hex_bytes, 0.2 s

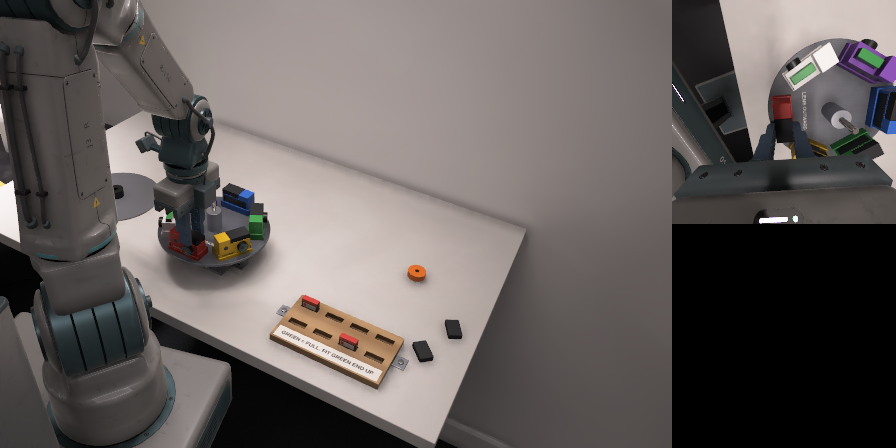R -195 650 796, 0 100 0, 46 0 89, 23. Camera 759, 5 61 79, 100 -8 0

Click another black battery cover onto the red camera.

7FC802790800800800DFB
